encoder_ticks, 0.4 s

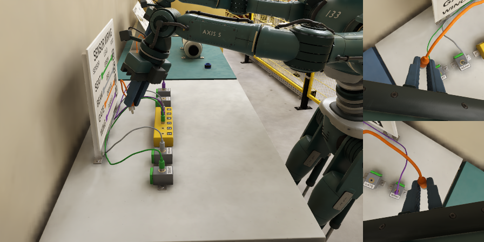R joints 93 38 -82 52 81 -73 -28, 693 -346 240, 45 3 -89, 61 -74 28, 14. L joints 97 34 -91 55 86 -72 -22, 689 289 242, 42 -4 -91, -64 -73 -26, 13. Torso joints 447. Base. Camera 590 1045 568, -3 -89 -45, -100 3 0
3106,2479,1117,2641,2965,1217,1729,14,3156,2437,1017,2676,3030,1225,1797,13,447,0,0,2048

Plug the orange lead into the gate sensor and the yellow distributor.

3029,2477,1146,2736,2912,1385,2012,0,3089,2392,1033,2758,2934,1399,2121,0,447,0,0,2048
